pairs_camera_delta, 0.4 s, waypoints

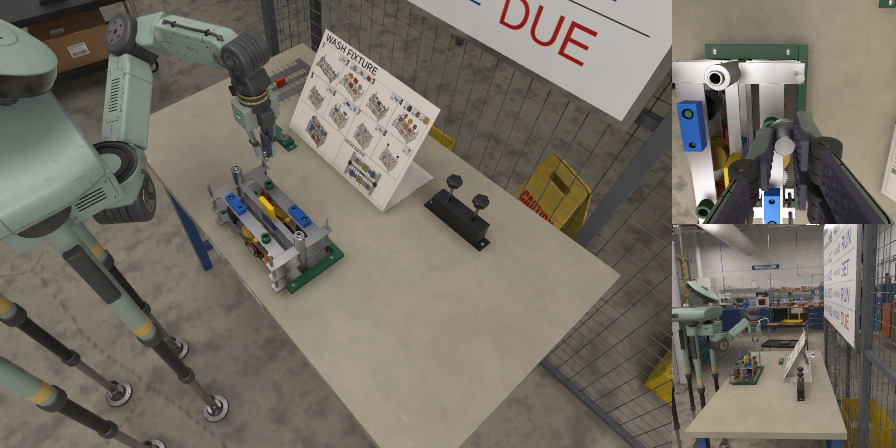R -166 -172 1048, 0 58 82, 76 -53 37, 14. Base. Camera 958, 0 -58 -81

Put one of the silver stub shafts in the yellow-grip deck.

position x=+4 y=+45 z=+15 rotation rx=-0.5 ry=-0.5 rz=-0.1 grip=-6 | base forward=+0 left=+0 turn_left=+0.0
